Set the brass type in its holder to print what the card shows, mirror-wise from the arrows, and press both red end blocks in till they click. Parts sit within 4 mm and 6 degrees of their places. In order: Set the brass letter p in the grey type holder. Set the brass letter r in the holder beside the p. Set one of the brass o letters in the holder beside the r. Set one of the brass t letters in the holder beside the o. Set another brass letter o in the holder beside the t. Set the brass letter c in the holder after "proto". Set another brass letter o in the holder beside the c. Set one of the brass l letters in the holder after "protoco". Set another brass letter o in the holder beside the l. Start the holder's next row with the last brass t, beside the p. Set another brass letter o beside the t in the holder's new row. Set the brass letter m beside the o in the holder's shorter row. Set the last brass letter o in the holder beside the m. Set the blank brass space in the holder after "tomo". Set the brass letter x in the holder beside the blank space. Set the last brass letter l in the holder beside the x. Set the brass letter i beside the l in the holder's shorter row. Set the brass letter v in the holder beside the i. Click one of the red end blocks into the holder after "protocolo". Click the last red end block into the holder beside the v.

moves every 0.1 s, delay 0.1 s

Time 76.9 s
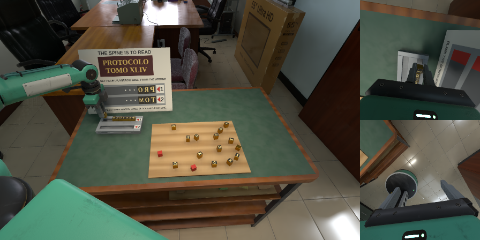C545 R630573264499600500590501457110e652541177 L413638395500600500499500600017e364564317 E525545

hold
L509506499
L517513499500499500500e508501511
L513513499
L506510499
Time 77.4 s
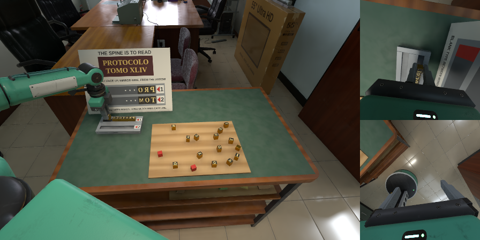C545 R630573264499600500590501457110e652541177 L417642395500600500498500600017e365565319 E525545

L501508498
L501506499
L501503499
hold
hold
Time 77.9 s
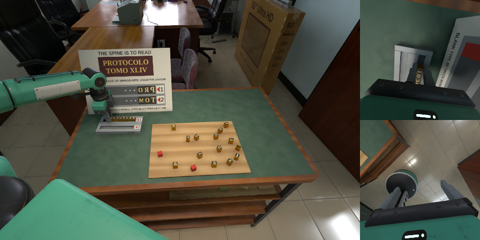C545 R630573264499600500590501457110e652541177 L418645395500600500498500600017e366566320 E525545

hold
L500500499500500500510
L500500499500500500509
hold
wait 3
L500492500
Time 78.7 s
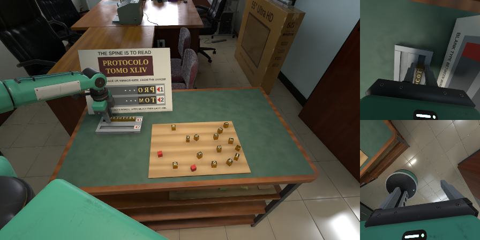C545 R630573264499600500590501457110e652541177 L418646395500600500498500600026e366566320 E525545

L501485499
L506483497500499500500
L514485495500497500500
L531490491500493500500
L548495487500490500500
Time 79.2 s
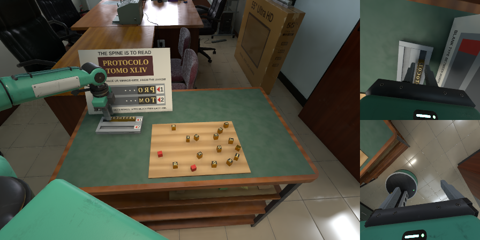C545 R630573264499600500590501457110e652541177 L421639394500600500496500600026e366565320 E525545

L557499484500488500500
L559500483500487500500e523505524
L561500482500487500500e526504526
L561499482500487500500e531505528
L561499482500486500500
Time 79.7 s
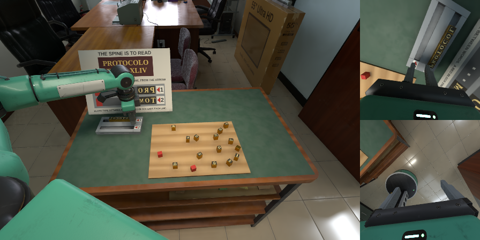C545 R630573264499600500590501457110e652541177 L452639385500600500474500596026e377567332 E525545

L562500482500486499500
L561501482500487499500
L560500483500487500500e545507526
L561500483500486500500e550506525
L561499482500486500500e552507522
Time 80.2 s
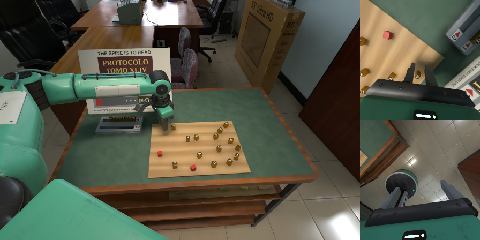C545 R630573264499600500590501457110e652541176 L489639375500600500447500585026e404572349 E525545

L557500483500488499500e549509517
L551500485501489499500e545507513
L536499489501492500500
L520499494500496500500
L507499498500498499500
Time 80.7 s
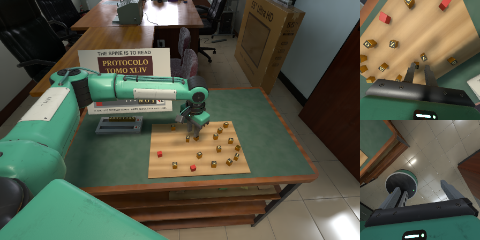C545 R630573264499600500590501457110e651541176 L514639368499600500432499573026e422575355 E525545

hold
hold
hold
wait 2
L498500500
hold
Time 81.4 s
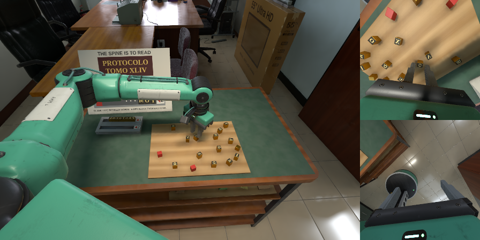C545 R630573264499600500590501457110e652541176 L517639367500600500431500572026e424576355 E525545

hold
hold
L499507499
L498515499500499500500
L498516499
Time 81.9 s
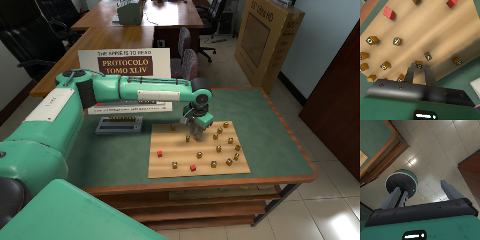C545 R630573264499600500590501457110e652541176 L516642367500600500430500572026e424576355 E525545

L499512499
L499506499
hold
hold
L499499499500500500486
hold
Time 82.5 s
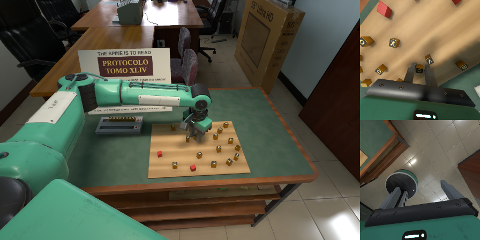C545 R630573264499600500590501457110e652541176 L516646367500600500430500571026e424579355 E525545

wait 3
L499499500500500500493
hold
L499499499500500499504
hold
L499500500500500500500
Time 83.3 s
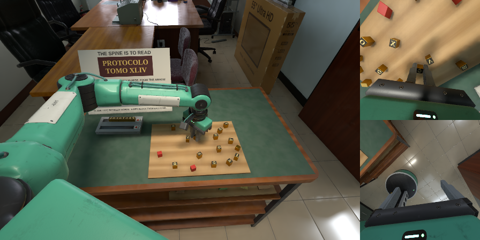C545 R630573264499600500590501457110e652541176 L516646367500600500430500571017e424579355 E525545

hold
hold
L499491499
L498482500
L494478501500501500500
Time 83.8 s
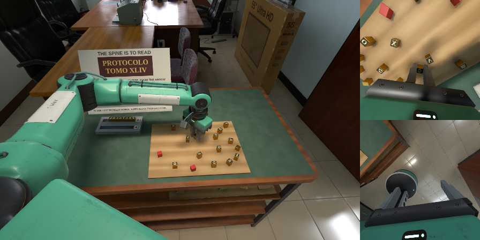C545 R630573264499600500590501457110e652541176 L516644367500600500430500571017e424579355 E525545

L486480503500503500500
L470487507500506500500e474490495
L453494511500509500500e461489490
L444497514500511500500
L441499514499512500500
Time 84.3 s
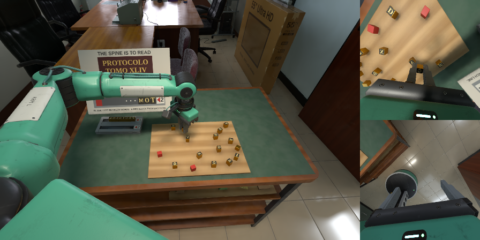C545 R630573264499600500590501457110e652541176 L497637372500600500440500580017e406572350 E525545

L441500514499512500500
L440500514500512500500
L440500514500512500500
L440500514500512500500e464492475
L441500515500512501500e467491475
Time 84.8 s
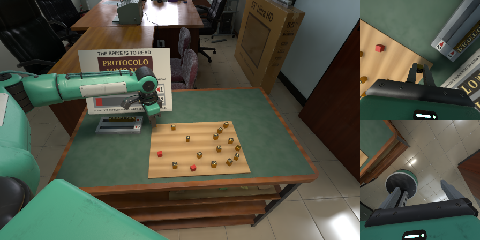C545 R630573264499600500590501457110e652541176 L464637380501600500461501592017e383569337 E525545

L441500514500512501500e470491475
L441500514500512500500
L440499515500512500500
L441500514500512500500
L441500514501512500500
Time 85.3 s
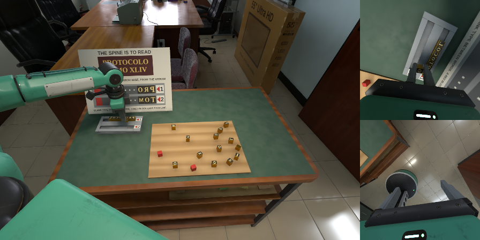C545 R630572264499600500590501457110e652541177 L432637389501600499483501599017e368565323 E525545

L444499513501511501500
L449499512500510501500
L465499508500507500500
L481499504500504500500
L493499501
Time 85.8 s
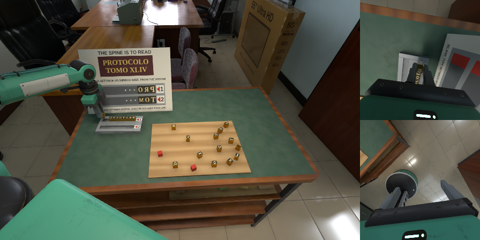C545 R631572264499600500590501457110e652541177 L409638395500600500499500600017e363564316 E525545

hold
hold
L500499499
L500499499
L501499498
hold
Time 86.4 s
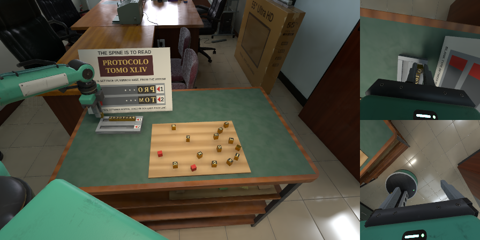C545 R630573264499600500590501457110e652541177 L409638395500600499499501600017e363564316 E525545

hold
hold
L509506499501500500500
L517512500
L513513500
L505510499
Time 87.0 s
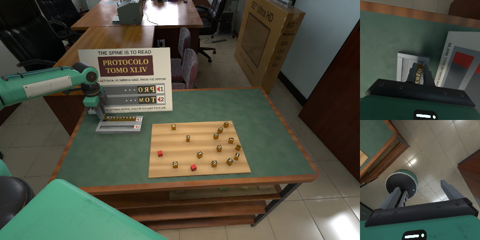C545 R630573264499600500590501457110e652541177 L413641395500600500499500600017e364565318 E525545

L502508498
L501506499
L501503499
hold
hold
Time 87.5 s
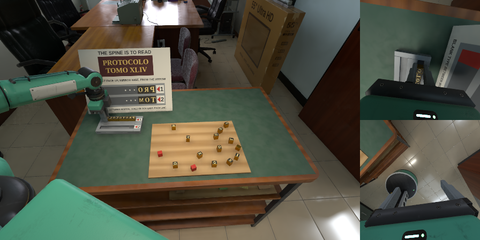C545 R630573264499600500590501457110e652541177 L414645395500600501499499600017e365566319 E525545

hold
L500499499
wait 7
L500499499500500500510
L500499499500500500509
hold
hold
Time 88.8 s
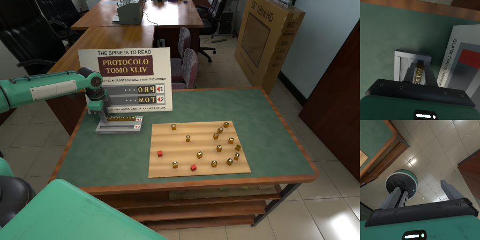C545 R630573264499600500590501457110e652541177 L414645395500600500499500600026e365566319 E525545

hold
hold
L500493499
L501487499500501500500
L506484499500502500500
L515485498500504500500
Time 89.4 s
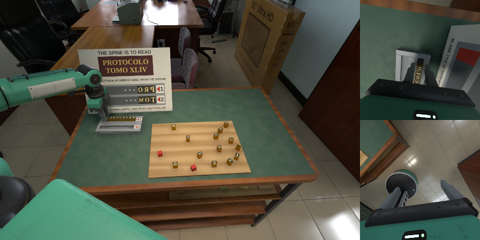C545 R630572264499600500590501457110e652541177 L415640395500600500500500600026e365565318 E525545

L534490498500509500500
L552495497500513500500
L563499496500516500500
L566500496500517500500e530506531
L567499496500518500500
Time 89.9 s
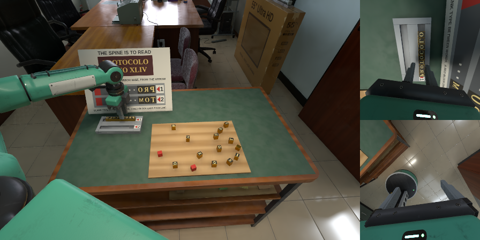C545 R630573264499600500590501457110e652540177 L440638393500600500522500598026e372567327 E525545

L567499496500518500500
L567500495500517500500
L566500496500517499500
L567500496500517499500e550506528
L567500495500518500500e553504526
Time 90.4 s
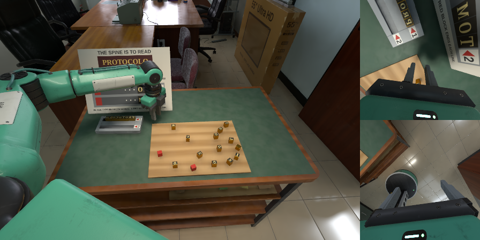C545 R630572264499600500590501457110e652541176 L481638391500600500556500583026e399572347 E525545

L567499496500518500500e556504523
L567500496500517499500e557505519
L567500496501517499500
L566500496501517500500
L567499496500518500500
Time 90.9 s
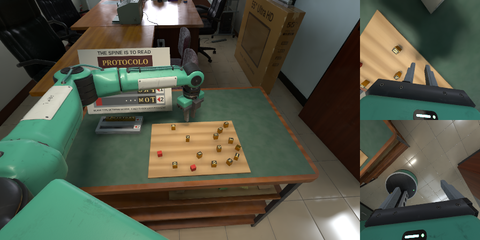C545 R630573264499600500590501457110e652541176 L515639389500600500578500562026e424574356 E525545

L566499496500518499500e564501503
L562500496501516499500e562499499
L556499497501514499500
L538499498501510499500
L520499499501506499500
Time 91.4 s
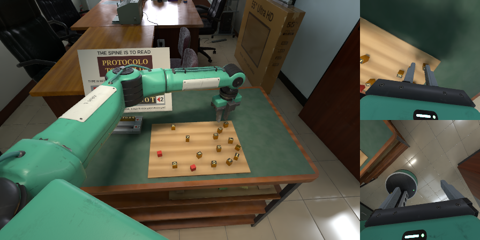C545 R630573264499600500590501457110e651541176 L550639387500600500594500534026e462575356 E525545

L506499500
hold
L498499500500500500500
hold
L499500500
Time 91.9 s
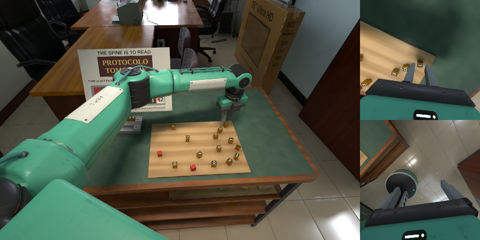C545 R630573264499600500590501457110e651541176 L552639387500600500595500532026e464575356 E525545

L499507500500499500500
L499514501
L498515501500499500500
L498511500
L498506499
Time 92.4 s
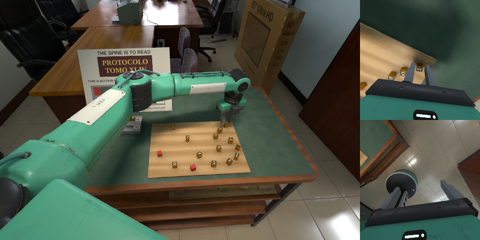C545 R630573264499600500590501457110e651541176 L552645388500600500594501533026e465578355 E525545

L499501499
hold
L499499500500500499486
hold
hold
L499499499
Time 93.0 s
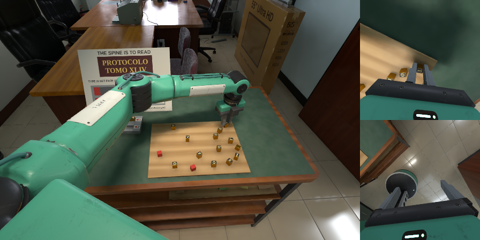C545 R630573264499600500590501457110e651541176 L552646387500600500594500533017e465579355 E525545

L499499499500500500493
hold
L499499499500500500504
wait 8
L498499500
hold
hold
hold
L499490500
L498481500
L493478499500498500500
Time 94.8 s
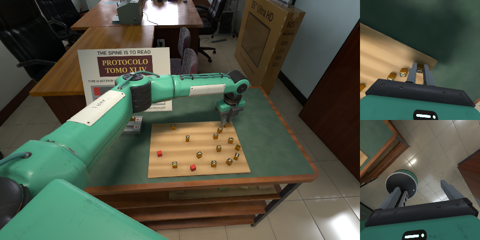C545 R630573264499600500590501457110e651541176 L552643388500600500594500533017e464577355 E525545

L484481498500495500500e487489505
L467487498500490500500e468492506
L451493498500485500500e452498505
L441498497499482500500e446500503
L437500497499481500500e442500499
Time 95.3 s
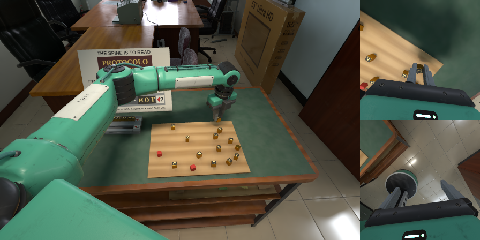C545 R630573264499600500590501457110e651541176 L538636387500600501588499547017e449574358 E525545

L437500497500481500500e442500495
L437500497500480500500e443500491
L436500497499480501500e443498487
L436501497499480501500
L436501497500480500500
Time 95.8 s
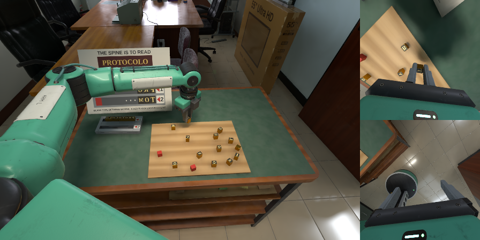C545 R630573264499600500590501457110e652541176 L505636386500600500565499576017e417573354 E525545

L436501497500481500500
L437500497499481500500
L438500497499481500500
L438500497500480501500e458491472
L439500497500481501500e460488470
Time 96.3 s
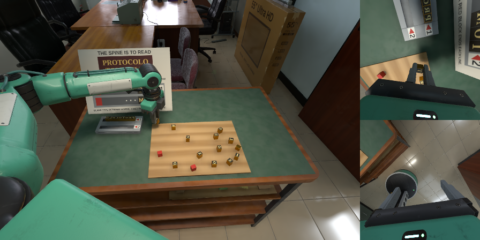C545 R630573264499600500590501457110e652541176 L466637384500600500529500596017e383570337 E525545

L441500497500482500500
L446499497500483500500
L463499498500488500500
L481499498500494500500
L492499499500498501500
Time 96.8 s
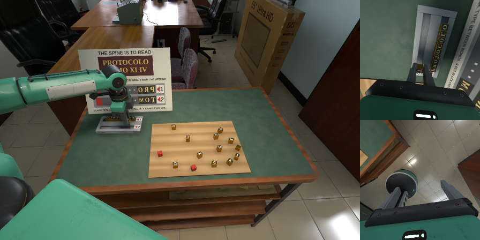C545 R630573264499600500590501457110e652541177 L441638384501600500501500600017e370567325 E525545

hold
hold
hold
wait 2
L501499499
hold
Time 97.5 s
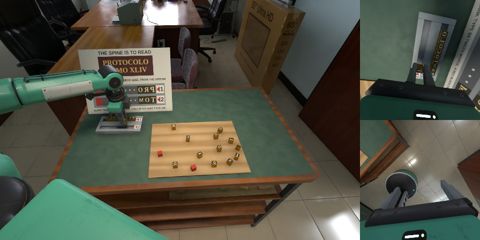C545 R630573264499600500590501457110e652541177 L439638383500600500499500600017e369566324 E525545

hold
hold
L509506499
L516513499500499499500
L513513500
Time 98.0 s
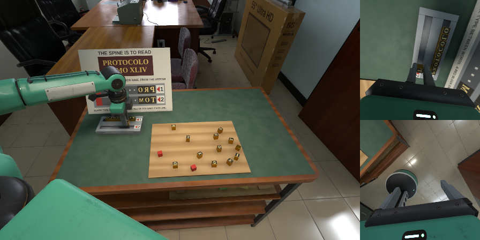C545 R630573264499600500590501457110e652541177 L442640383500600500499500600017e370567325 E525545

L505510500500500500500
L501508499
L501507499
hold
hold
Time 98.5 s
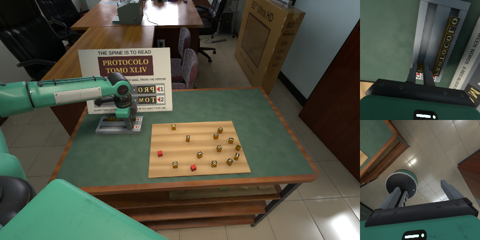C545 R630573264499600500590501457110e652541177 L444645384500600500499500600017e373569327 E525545

hold
L500500499500500500510
L500500499500500500509
hold
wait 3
L500492499
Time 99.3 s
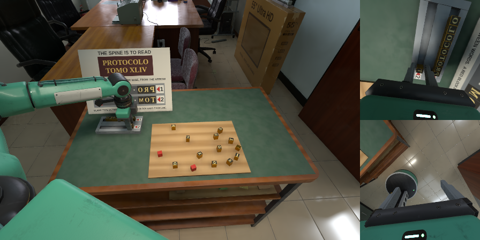C545 R630573264499600500590501457110e652541177 L445645383500600500499500600026e373569327 E525545

L501486499
L505483499500502500500
L513485499500504500500
L531490498500509500500
L548495498500514500500e528503526
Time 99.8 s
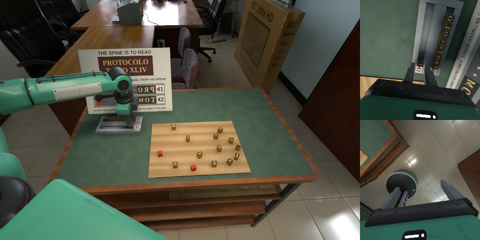C545 R630573264499600500590501457110e652541177 L448639383500600500502500600026e374568328 E525545

L557498498500516500500
L561499497500518500500
L562500496500518500500
L561500496500518499500
L561500497500518499500e551505525
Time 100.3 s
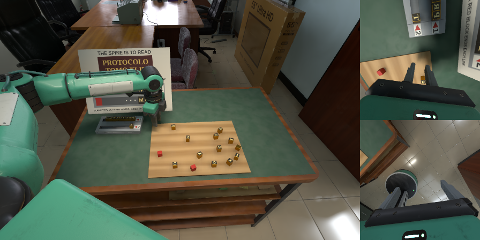C545 R630573264499600500590501457110e652541177 L478638382500600499532501595026e394572344 E525545

L561500497501518500500e552503522
L562500496501518500500e555504519
L562500496500517499500e556505515
L562499497500518499500e559503512
L559499497501518500500
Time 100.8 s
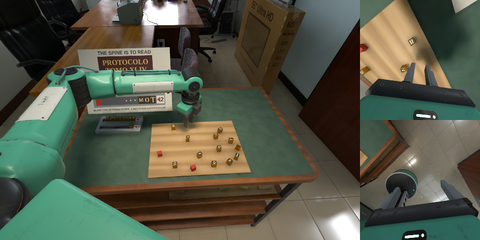C545 R630573264499600500590501457110e652541176 L516639380500600499565501576026e429575356 E525545

L558500497501517500500
L552500497500515499500
L535499498500510499500
L517499499501505499500
L505499500501502499500
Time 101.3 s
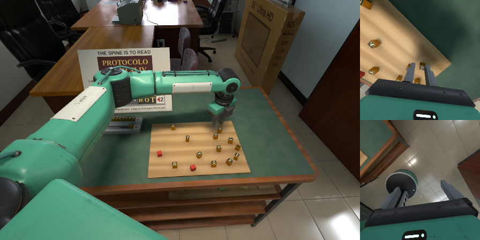C545 R630573264499600500590501457110e651541176 L542639379499600500583501556026e452576357 E525545

hold
L499500500
L499500500500500500500
hold
L498500499
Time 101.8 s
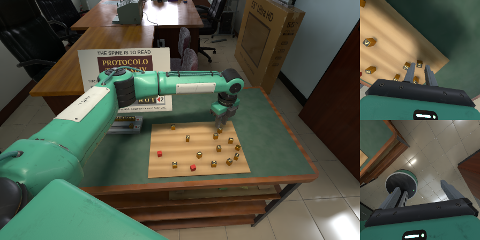C545 R630573264499600500590501457110e651541176 L544639379500600500584500555026e453576357 E525545

L498507499
L498514499
L499515500
L499512500e502503499
L499506499
